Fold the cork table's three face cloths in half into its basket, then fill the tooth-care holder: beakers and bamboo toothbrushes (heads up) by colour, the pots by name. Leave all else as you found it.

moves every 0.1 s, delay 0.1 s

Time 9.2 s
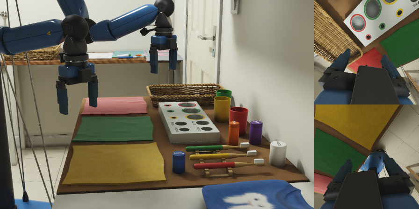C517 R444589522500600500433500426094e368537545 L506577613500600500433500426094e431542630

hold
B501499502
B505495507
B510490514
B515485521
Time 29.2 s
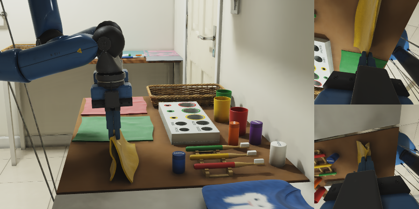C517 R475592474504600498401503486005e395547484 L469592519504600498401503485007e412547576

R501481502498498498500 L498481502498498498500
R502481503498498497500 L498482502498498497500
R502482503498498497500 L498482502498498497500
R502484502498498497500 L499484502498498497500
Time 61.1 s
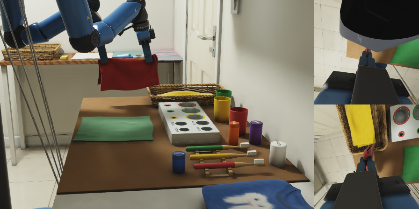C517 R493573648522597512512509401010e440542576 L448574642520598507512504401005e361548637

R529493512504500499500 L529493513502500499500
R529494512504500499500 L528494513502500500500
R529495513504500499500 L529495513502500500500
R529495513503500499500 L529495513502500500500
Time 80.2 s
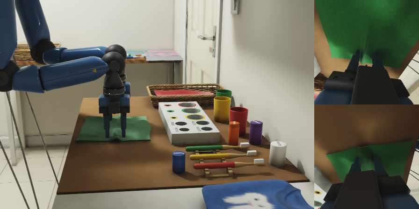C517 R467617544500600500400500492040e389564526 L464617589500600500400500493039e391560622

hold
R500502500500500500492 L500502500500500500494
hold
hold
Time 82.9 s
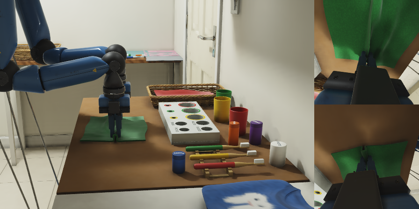C517 R467617545501600500400500493010e389564526 L464617589501600500400501492009e391560622

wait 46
R500500499 L498501501
R500494499e500492500 L498495501e499492501
R500485500e500483500 L499486501e499483500
R500477500e501478500 L500478501e500479500
R499474500e501479500 L499475501e500479500
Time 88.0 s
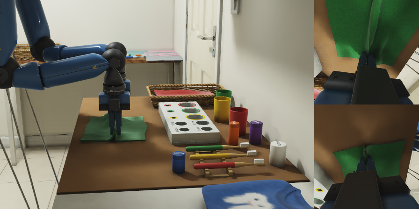C517 R467614545500600500400500493010e389560526 L464614589500600500400500492007e391557622

R499475499e500479500 L499475501e500479500
R500479499e500479500 L500478500e500479500
R501481500e501479500 L500481500e500479500
R501485500e500479500 L500485500e500479500
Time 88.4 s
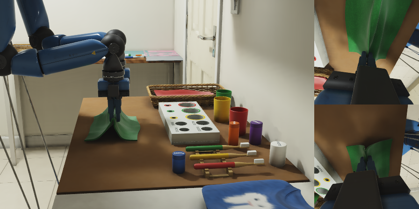C517 R467603544500600500400500493010e389551526 L464603589500600500400500492007e391548622

R500492500e500486500 L500492501e500486500
hold
hold
hold
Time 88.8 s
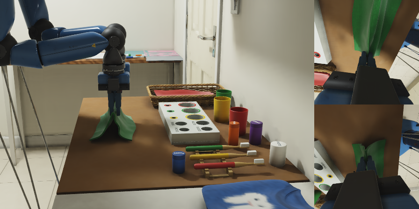C517 R467599545500600500400500493010e389545526 L464600589500600500400500492007e391542622

hold
R500497499 L500497500
R500493499 L500493500500500499500
R500489500500500499500 L500489501
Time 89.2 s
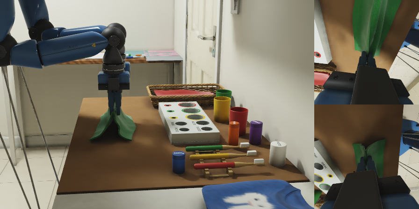C517 R467598544500600500400500493010e389545526 L464598589501600500400501492007e391542622

R501485501499499498500 L499485501500500498500
R501482501499499498500 L499482502499499498500
R502479502499498498500 L499479502499498497500
R504478503498498497500 L499478503499498497500
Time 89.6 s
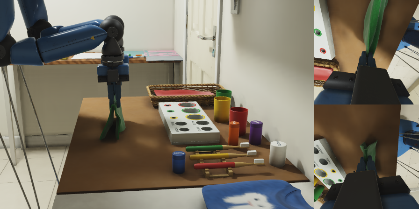C517 R468592545503600499400503491010e389545526 L464592590503600498400503491007e390542623

R505478503498497496500 L499479503499497497500
R506479504499495496500 L500480504499496496500
R508481506498494496500 L499480505499494496500
R511483508498493496500 L499482507499492496500
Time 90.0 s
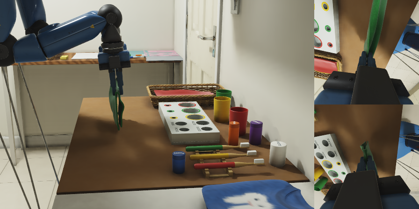C517 R470582547509600497401509485010e391545526 L464582591510599497401509486007e387543624

R513484509499491496500 L499485507499491496500
R513488509499491496500 L499488506499492496500
R511491508499493497500 L499491505499493497500
R508493506499495498500 L499494504499494498500
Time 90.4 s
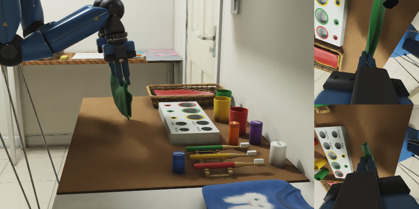C517 R476576551515599497405514473010e395545528 L463576594516599497405515473007e385544625

R505496504499496498500 L500496502500496499500
R503498502 L500498501
hold
hold
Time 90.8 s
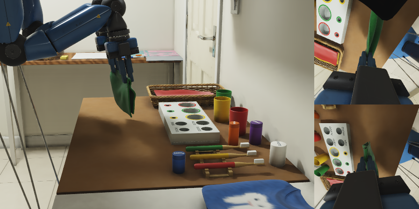C517 R478574552518598497406516468010e397545528 L463575595517598497406516469007e384544626

hold
hold
hold
hold
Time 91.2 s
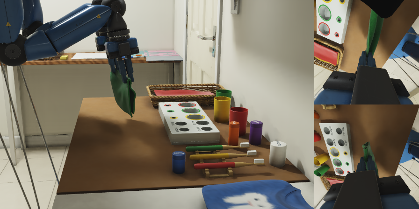C517 R478575552517598497406516468010e397545528 L463575595517598497406516469007e384544626

hold
hold
hold
hold
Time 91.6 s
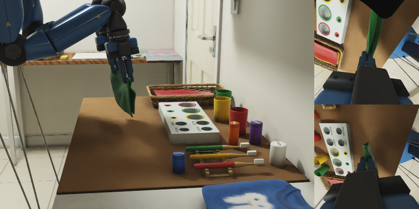C517 R478575552517598497406516468010e397545528 L463575595517598497406516469007e384544626

hold
hold
hold
hold
hold
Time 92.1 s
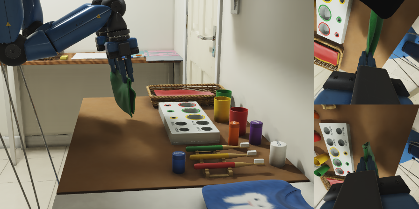C517 R478575552517598497406516468010e397545528 L463575595517598497406516469007e384544626

hold
B502500505
B505500517
B510501533
B515501548
B518502558
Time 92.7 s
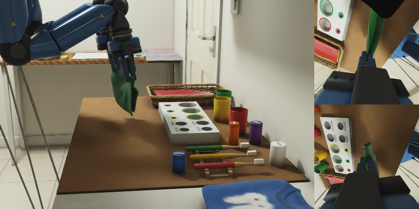C517 R480574559518598498408516463010e402545531 L464574600518598498408516464007e383544627

B519502565
B520502567
B519501564
B516501555
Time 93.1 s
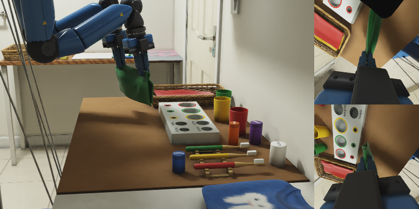C517 R490575585518598501417515447010e417545543 L466575623517598501417516447007e381544634

B512501543
B508501529
hold
hold
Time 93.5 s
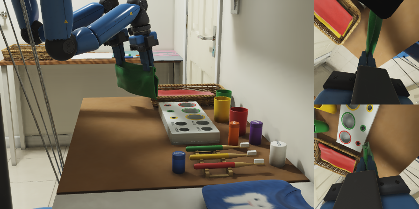C517 R493575605517598503425515436010e427545553 L463575639517598504425515436007e378544638

hold
hold
hold
hold
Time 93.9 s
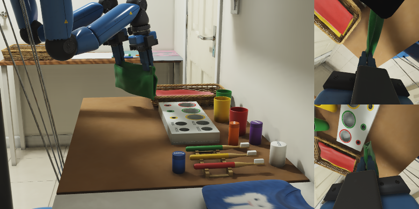C517 R492574604518598504425516436010e427545552 L463575638517598504425516436007e378544637

hold
hold
hold
hold
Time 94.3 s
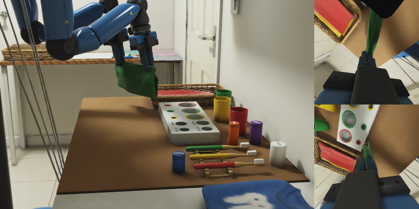C517 R492575605517598503425515436010e427545552 L463575639517598504425516436007e378544637

hold
hold
hold
hold
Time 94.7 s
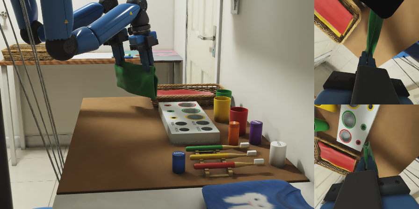C517 R492575604518598503425516436010e427545552 L463575638517598504425516436007e378544637

hold
R502499503500498500500 L500499502499498500500
R505499508499496500500 L501499504499496500500
R509499513499495499500 L502498507498494499500
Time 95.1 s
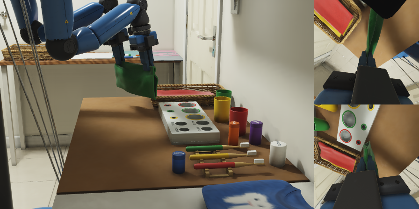C517 R493574605517598504426516435010e427545553 L463575639517598503425515435007e378544638

R512498518499493498500 L504498510498492499500
R515497523498491498500 L505498512498491500500
R518497525498489498500 L506497513498490499500
R520497526498489498500 L507497513498489499500
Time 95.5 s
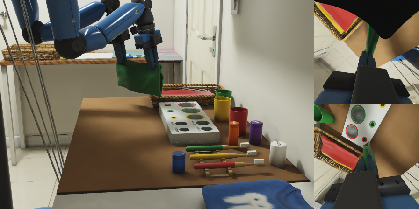C517 R499574614519598503435515425010e435544561 L465574643518598502435514425007e380543639

R520496527499489498500 L509496512498488499500
R520496527499489498500 L510496512498488499500
R520496526500489498500 L510496511499489499500
R520496526500489498500 L511496511499489499500
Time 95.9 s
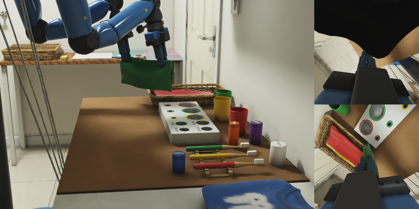C517 R507572624521598504447515416010e442542568 L469572648519598502447512416007e383543640

R520496525500489498500 L513496510499489499500
R521495525500489498500 L513496509500489500500
R521495525501489498500 L514496509500488500500
R522496525501489498500 L515496508500488499500
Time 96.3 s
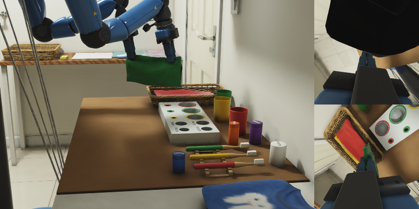C517 R516571636522597507463515408010e450538577 L474571653519598505462512408007e388541641

R522496525501489499500 L517495508500489499500
R522495525502489499500 L518495508500489500500
R522495525503489498500 L518496508500489500500
R522495524502489498500 L519495508500490499500
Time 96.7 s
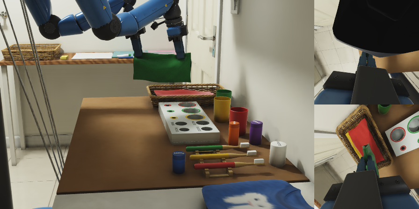C517 R525569647522597513479517404010e458532584 L482569656519598508479512403007e396538642

R522495524502490499500 L520495508500490499500
R523494523503491499500 L521495508501490500500
R523494523503491499500 L522494509501490500500
R524494522503491499500 L523493508500491500500
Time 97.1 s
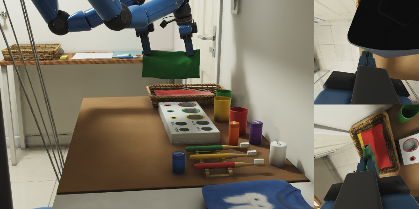C517 R535567658521596519495521402010e467524591 L491567660518598511495512401007e405534644

R524493522504492499500 L523494508501492500500
R521494519504493499500 L522494507501493500500
R517494515503494499500 L519495506501494500500
R513495510502496499500 L513496505501496499500
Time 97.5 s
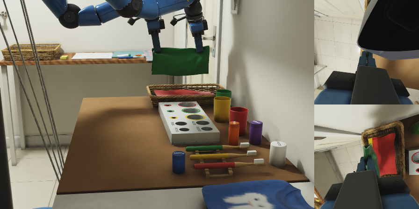C517 R547565668519594527508526404009e477512599 L502564664515598514509513401007e417526645

R509496507501498499500 L508497503500498499500
L503498501500499500500
R500499501501500500500 L501498500
hold
